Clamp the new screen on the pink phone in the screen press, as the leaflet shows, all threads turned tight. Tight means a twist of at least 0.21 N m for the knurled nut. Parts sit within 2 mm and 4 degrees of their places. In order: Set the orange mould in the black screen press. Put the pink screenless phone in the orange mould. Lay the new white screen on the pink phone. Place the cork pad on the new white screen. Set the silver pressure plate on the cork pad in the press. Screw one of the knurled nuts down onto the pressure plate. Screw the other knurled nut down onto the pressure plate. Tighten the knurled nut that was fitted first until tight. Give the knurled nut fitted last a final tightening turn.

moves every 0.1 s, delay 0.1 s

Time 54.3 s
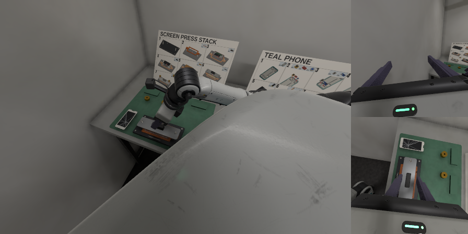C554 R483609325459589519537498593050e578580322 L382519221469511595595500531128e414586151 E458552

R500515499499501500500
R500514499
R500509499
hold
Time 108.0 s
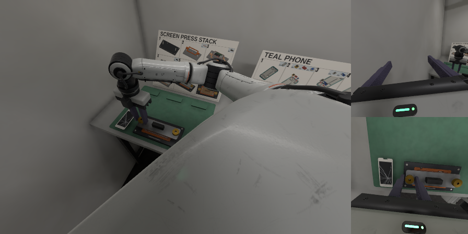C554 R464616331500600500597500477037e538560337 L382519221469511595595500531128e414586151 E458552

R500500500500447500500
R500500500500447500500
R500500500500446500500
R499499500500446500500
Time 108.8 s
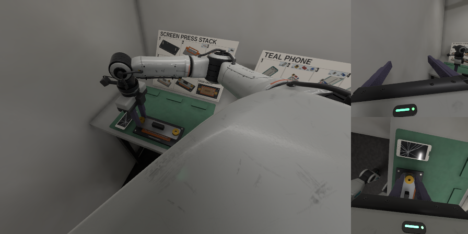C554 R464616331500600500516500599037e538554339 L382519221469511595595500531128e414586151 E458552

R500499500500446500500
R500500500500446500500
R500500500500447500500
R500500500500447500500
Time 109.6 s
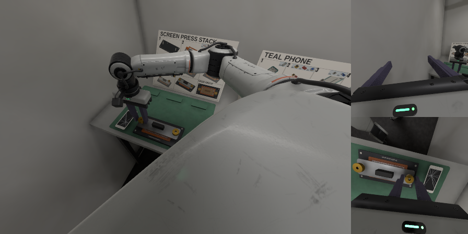C554 R464616331500600500402500520037e538550340 L382519221469511595595500531128e414586151 E458552

R500500500500447500500
R500500500500446500500
R500500500500446500500
R500500500501446500500
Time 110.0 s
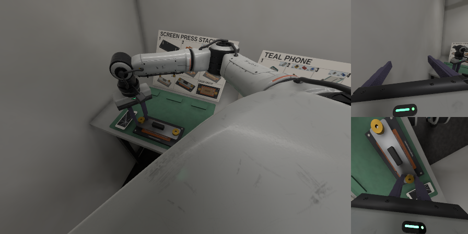C554 R464616332499600500419500442037e539548341 L382519221469511595595500531128e414586151 E458552

R500500500501447499500
R500500500500448499500
R500500500500465500500
R500500500500486500500
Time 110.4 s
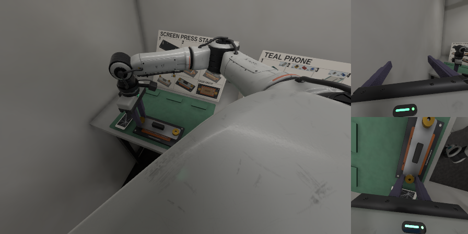C554 R464616331500600500486500401037e539546341 L382519221469511595595500531128e414586151 E458552

hold
R500500500500500500486
hold
hold
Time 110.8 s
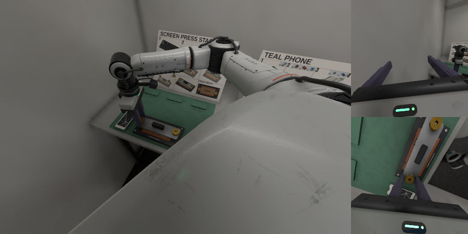C554 R464616331500600500488500401035e539546341 L382519221469511595595500531128e414586151 E458552

hold
R500500501500502500500
R500500501500519500500
R500500501500540500493
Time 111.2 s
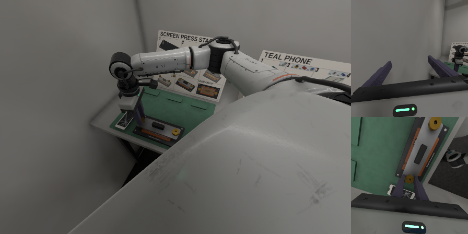C554 R464616331500600500483500401029e539546341 L382519221469511595595500531128e414586151 E458552

R500500501500552500504
R500500501500554500500
R500500501500554500500
R500500501500555500500
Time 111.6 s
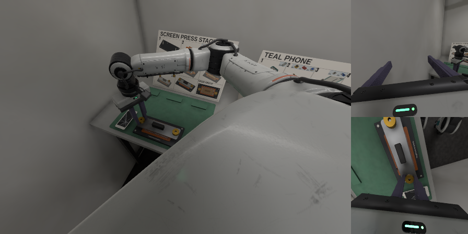C554 R464616331500600500420500440029e538548341 L382519221469511595595500531128e414586151 E458552

R500500501500555501500
R500500501500554501500
R500500501500554500500
R500500500500555500500
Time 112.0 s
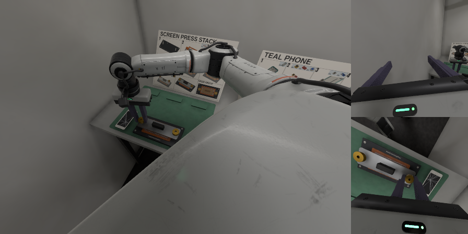C554 R464616331500600500404500529029e539550340 L382519221469511595595500531128e414586151 E458552

R499500500500555501500
R499500501500554501500
R499500501500554500500
R499500501500554500500
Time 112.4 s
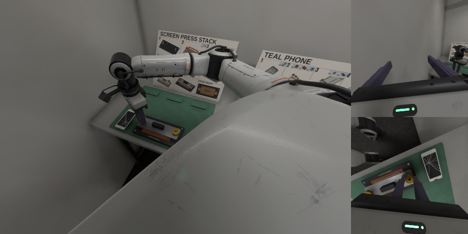C552 R466617334501600500457500590029e541553342 L384520223469511595595500531128e416587154 E458552

R499500501500555501500
R499500501500555501500
R499500501500554501500
R499500501501554500500
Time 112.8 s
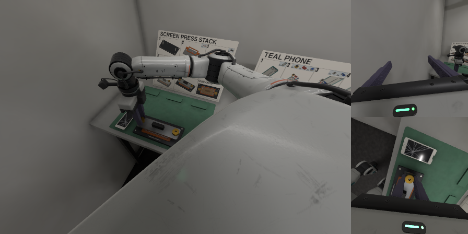C552 R466617334500600500528500596029e541555341 L384520223470511595595500531128e416587154 E458552

R499500501501555500500
R499500501500555501500
R499500501500554501500e501503499
R499500501500554500500
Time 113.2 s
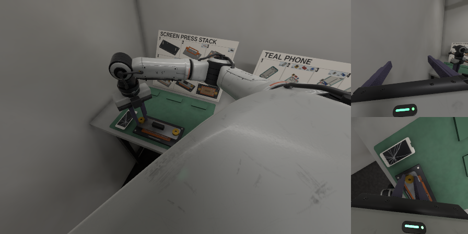C554 R464616331500600500594500535029e538557338 L382519221469511595595500531128e414586151 E458552

R500500501500554500500
R500500501501554500500
R500500500501555500500
R499500500500555501500
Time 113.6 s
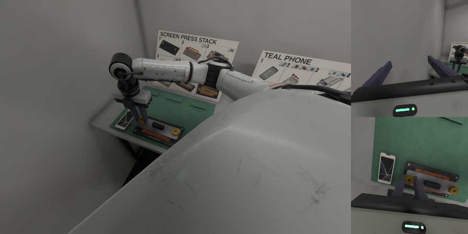C554 R464616332500600500589500454028e538561337 L382520221469511595595500531128e414586151 E458552

R499500500500554501500
R499500500500553501500
R499500500500536501500
R499500500500514501500
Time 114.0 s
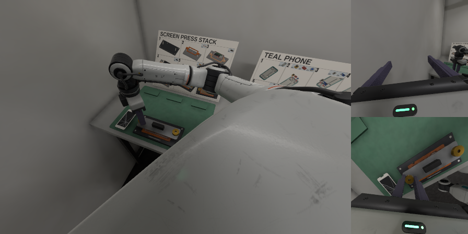C554 R464616331500600500540500409028e537563336 L382520221469511595595500531128e414586151 E458552

hold
hold
R499500500500499500510
R499500500500499500509
hold
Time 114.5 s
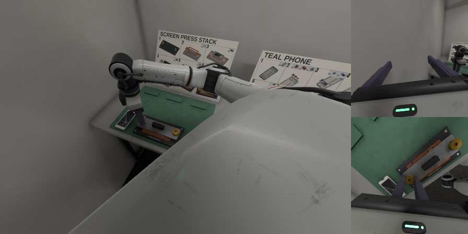C554 R464616331501600500535500406028e537564336 L382520221469511595595500531128e414586151 E458552

hold
hold
R500500500
R500500500500491500500
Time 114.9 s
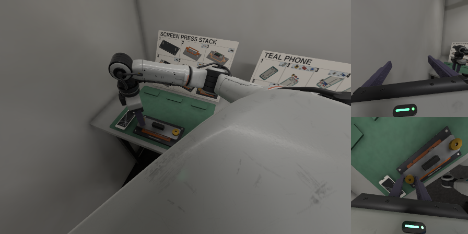C554 R464616331500600500535500406037e537564336 L382520221469511595595500531128e414586151 E458552

R500500500500470500500
R500500500500453500500
R500500500500447500500
R500500500500446500500
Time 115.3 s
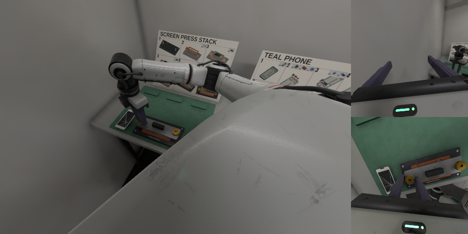C554 R464616331500600500576500435037e538562336 L382520221469511595595500531128e414586151 E458552

R500500501500446500500
R500500500500446500500
R500500500500445500500
R500500500500445500500
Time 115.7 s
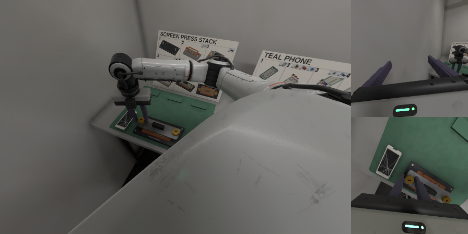C554 R464616331500600500599500513037e538558338 L382520221469511595595500531128e414586151 E458552

R500500500500446500500
R500500500500446500500
R500500500500446500500
R500500500500446500500
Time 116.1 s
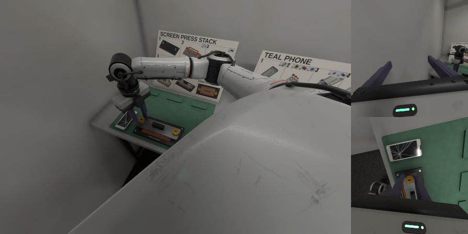C554 R464616331500600500558500582037e538555339 L382520221469511595595500531128e414586151 E458552

R500500500500446500500
R500500500500446500500
R500499500500445500500
R500500500500445500500
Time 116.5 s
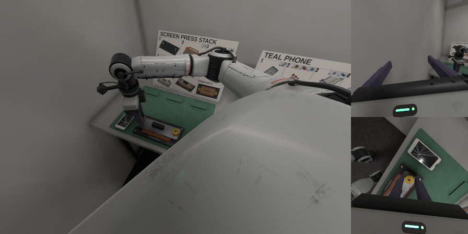C554 R464616331500600500469500595037e539552340 L382520221469511595595500531128e414586151 E458552

R500500500500446500500
R500500500500446500500
R500500500500446500500
R500500500500446499500
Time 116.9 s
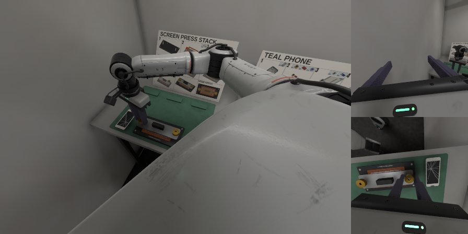C554 R464616332499600500409499541037e539550340 L382520221469511595595500531128e414586151 E458552

R500500500500445499500
R500500500500445500500
R500500500500446500500
R500500500500446500500
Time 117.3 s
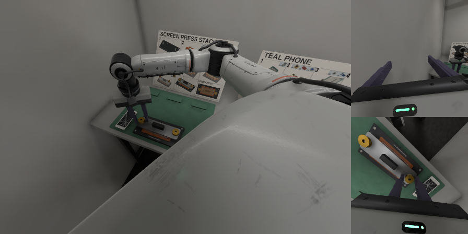C554 R464616332500600500408500460037e539548341 L382520221469511595595500531128e414586151 E458552

R500500500500446500500
R500500500501446500500
R500500500501446500500
R500500500500454500500
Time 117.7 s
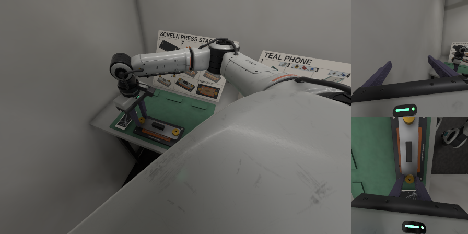C554 R464616331500600500467500406037e539547341 L382520221469511595595500531128e414586151 E458552

R500500500500475500500
hold
hold
R500499500500500500486
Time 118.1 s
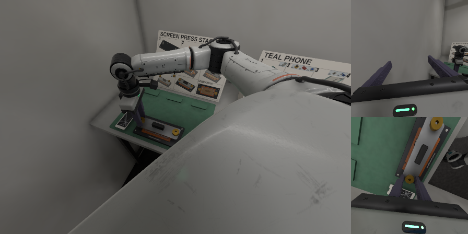C554 R464616331499600500489500401037e539546341 L382520221469511595595500531128e414586151 E458552

hold
R500500500
hold
hold
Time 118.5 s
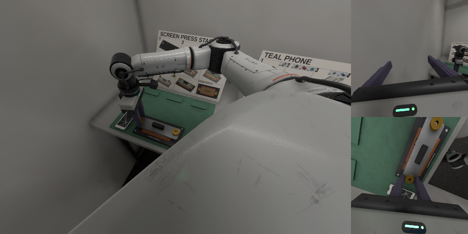C554 R464616331499600500489500401029e539546341 L382520221469511595595500531128e414586151 E458552

hold
R500500501500509500500
R500500501500530500493
R500500501500547500504
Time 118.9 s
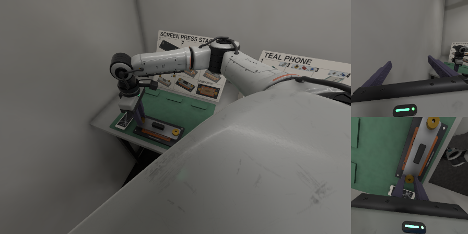C554 R464616331500600500469500405028e539547341 L382520221469511595595500531128e414586151 E458552

R500500501500554500500
R500500501500555500500
R500500501500555500500
R500500501500554500500
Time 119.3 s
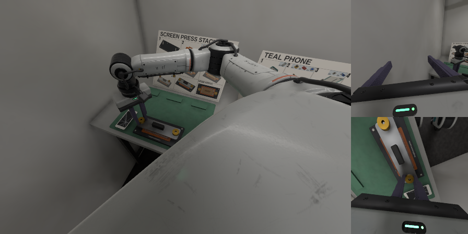C554 R464616331500600500409500458028e539548341 L382520221469511595595500531128e414586151 E458552

R500500501500554500500
R500500501500555500500
R500500501500555501500
R500500501500555501500
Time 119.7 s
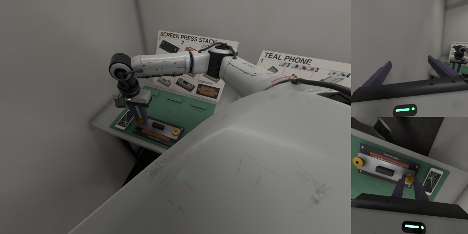C554 R464616331500600500408500539028e538551340 L382520221469511595595500531128e414586151 E458552

R499500501500555501500
R499500501500554501500
R499500501500554501500
R499500501500555501500
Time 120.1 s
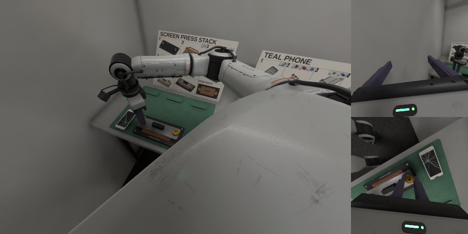C552 R466617334500600500457500590028e541553342 L384520223470511595595500531128e416587154 E458552

R499500501500555501500
R499500501500554501500e500501500
R499500501500554500500
R499500501500554500500
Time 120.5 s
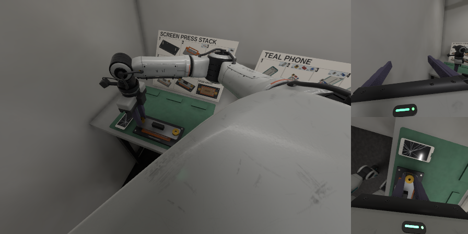C552 R466617334500600500537500593028e541555342 L384520223469511595595500531128e416587154 E458552

R499500501500555501500
R499500501501555501500
R499500501500554500500
R499500501500554500500
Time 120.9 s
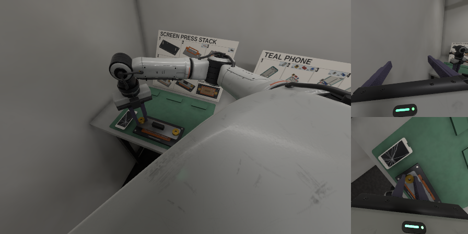C554 R464616331500600500594500535028e538556339 L382519221469511595595500531128e414586151 E458552

R499500501501555500500
R500500501501555500500
R500500501500554501500
R500500501500554501500
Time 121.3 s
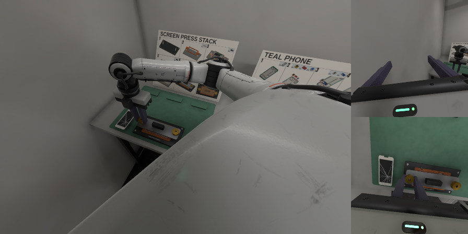C554 R464616331500600500584500446028e538560337 L382519221469511595595500531128e414586151 E458552

R500501501500554500500
R500501501500546500500
R500500501500525500500
hold
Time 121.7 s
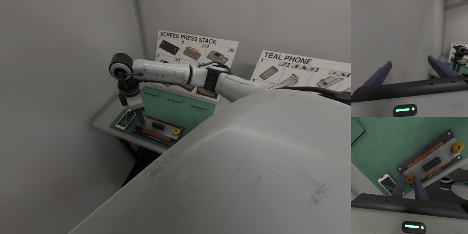C552 R460618334500600500537500407028e534565339 L378521223469511594595500531128e411588154 E458552

hold
R500500501500500500510
R500500501500500500509
hold
hold
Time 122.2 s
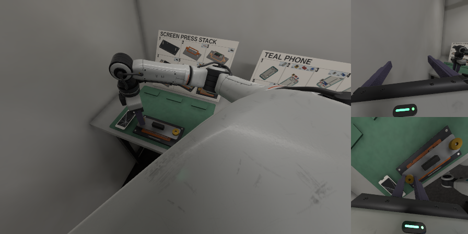C552 R460618334500600500535500406038e534565339 L378521223469511594595500531128e411588154 E458552

R500500500500498500500
R500500499500481500500
R500500499500459500500
R500500500501448500500
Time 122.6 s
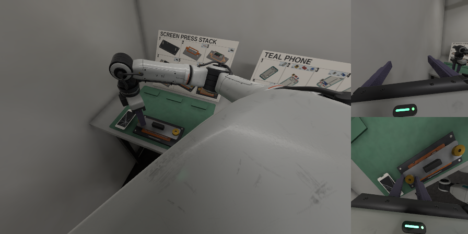C554 R464616331500600500562500421037e538562337 L382519221469511595595500531128e414586151 E458552

R500500500500446500500
R500500500500446500500
R500500500500446500500
R500500500500445500500
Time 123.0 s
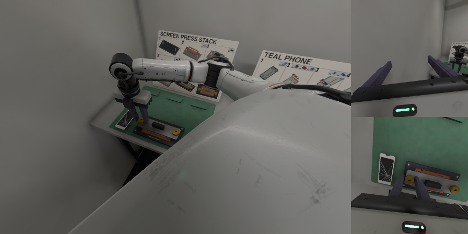C554 R464616331500600500598500482037e538559338 L382519221469511595595500531128e414586151 E458552

R500500500500445500500
R499500500500446500500
R500500500501446500500
R500500500501446500500
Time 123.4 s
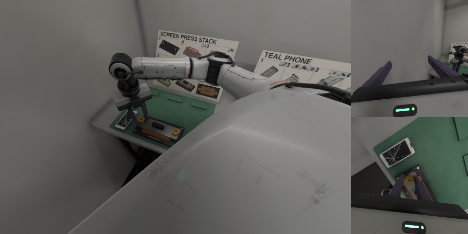C554 R464616331500600500573500568037e538555339 L382519221469511595595500531128e414586151 E458552

R500500500500446500500
R500500500500446500500
R500500500500446500500
R500500500500445499500
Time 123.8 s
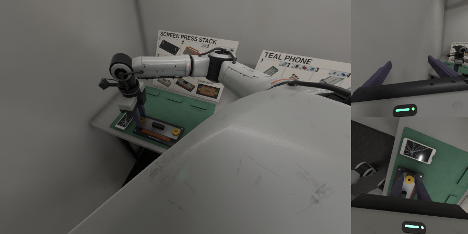C554 R464616331500600500499500600037e539553340 L382519221469511595595500531128e414586151 E458552

R500500500500445499500
R500500500500446500500
R500500500500446500500
R500500500500446500500
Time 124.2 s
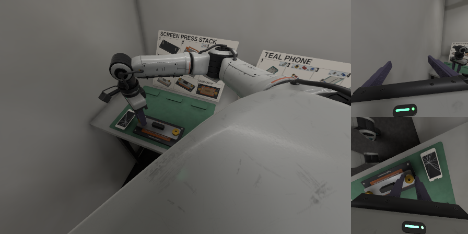C554 R464616332500600500426500567037e539551340 L382519221469511595595500531128e414586151 E458552

R500500500500446500500
R500500500500446499500
R500500500500446499500
R500500500500445500500
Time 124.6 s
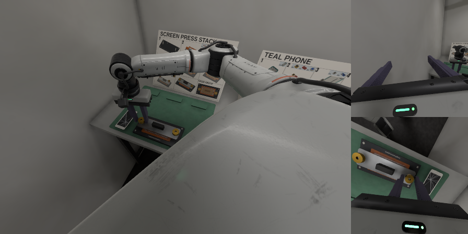C554 R464616331500600500400500501037e539549341 L382519221469511595595500531128e414586151 E458552

R500500500500445500500
R500500500500446500500
R500500500500446500500
R500500500501446500500
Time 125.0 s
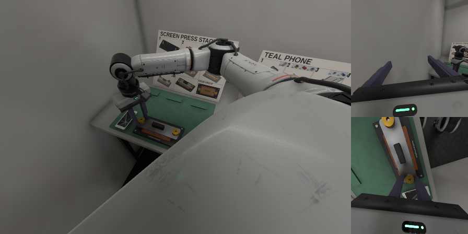C554 R464616331500600500440500420037e539547341 L382519221469511595595500531128e414586151 E458552

R500500500501447500500
R500500500500464499500
R500499500500486499500
R500499500500498500500
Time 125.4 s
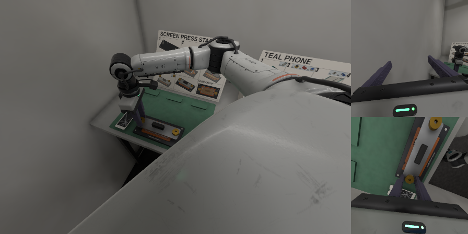C554 R464616331500600500488500401037e538546341 L382519221469511595595500531128e414586151 E458552

R500500500500501500486
hold
R500500500500500500500
R500500500
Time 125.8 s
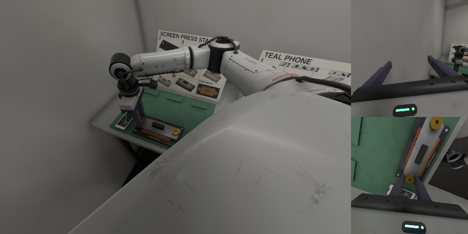C554 R464616331500600500488500401029e538546341 L382519221469511595595500531128e414586151 E458552

hold
hold
R500500501500502500493
R500500501500519500504
R500500501500540500500
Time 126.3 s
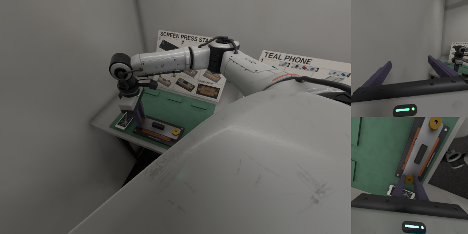C554 R464616331500600500484500401028e538546341 L382519221469511595595500531128e414586151 E458552

R500500501500551500500
R500500501500554500500
R500500501500555500500
R500500501500555500500
